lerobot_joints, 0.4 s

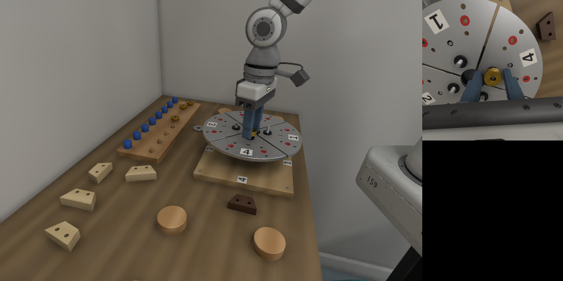R joints 25 19 128 0 33 -167, 420 -167 118, 0 1 -100, 62 79 0, 35. Torso joints 554. Base. Camera 575 338 388, -10 -86 -51, -99 9 6
{"j1.pos": 25.0, "j2.pos": 18.7, "j3.pos": 128.2, "j4.pos": 0.4, "j5.pos": 33.4, "j6.pos": -167.3, "grip.pos": 32, "t1.pos": 553.5, "forward.pos": 0.0, "left.pos": 0.0, "turn_left.pos": 0.0}

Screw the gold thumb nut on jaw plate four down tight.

{"j1.pos": 25.0, "j2.pos": 18.7, "j3.pos": 128.2, "j4.pos": 0.6, "j5.pos": 33.3, "j6.pos": -145.6, "grip.pos": 0, "t1.pos": 553.5, "forward.pos": 0.2, "left.pos": 0.0, "turn_left.pos": 0.0}
